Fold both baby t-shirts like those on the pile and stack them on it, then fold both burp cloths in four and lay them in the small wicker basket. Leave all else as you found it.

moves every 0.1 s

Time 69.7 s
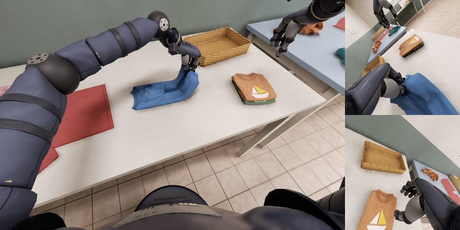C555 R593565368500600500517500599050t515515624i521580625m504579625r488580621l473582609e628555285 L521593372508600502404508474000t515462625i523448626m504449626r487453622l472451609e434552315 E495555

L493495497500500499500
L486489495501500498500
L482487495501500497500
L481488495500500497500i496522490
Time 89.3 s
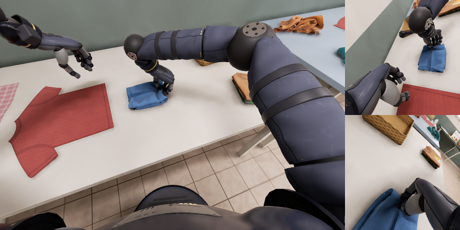C555 R490609362485599495595516528001t513535625i518552626m504550626r487548622l472549609e544541324 L425574349500600500451500413030t515476624i521431625m504431625r487431622l472428609e369544264 E495555

R498491499501500497500e495499499
R498489499501500497500e496500499
R498488499501500496500e493501499
R498487499502500496500e492499499
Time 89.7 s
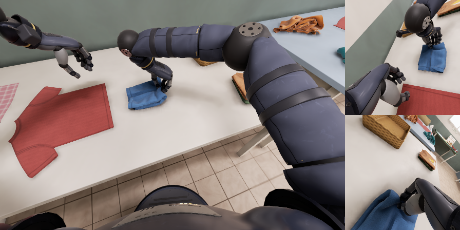C555 R489604362490599497595510528001t513536625i518552626m504550626r487547622l472549609e541540323 L425574349500600500451500413030t515476624i521431625m504431625r487431622l472428609e369544264 E495555

R497487499501500496500e493499498
R498488499501500496500e494499498
R498490499501501497500e493501499
R499492500501501498500
